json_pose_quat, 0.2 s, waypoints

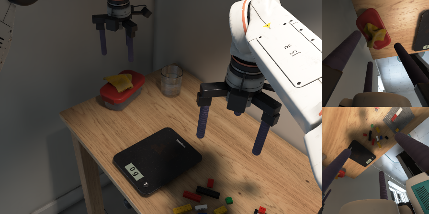R 592 26 283, 0 0 -100, 0 -100 0, 116. L 645 529 200, 1 0 -100, 0 -100 0, 90. Camera 161 -252 775, 48 57 -66, 78 -62 3
{"right": {"position": [0.592, 0.026, 0.283], "rotation": [0.001, 1.000, 0.000, -0.001], "gripper": 0.116}, "left": {"position": [0.645, 0.529, 0.200], "rotation": [0.001, -1.000, 0.000, -0.003], "gripper": 0.090}}

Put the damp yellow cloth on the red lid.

{"right": {"position": [0.592, 0.026, 0.282]}, "left": {"position": [0.646, 0.529, 0.202], "rotation": [0.000, -1.000, 0.000, -0.002]}}
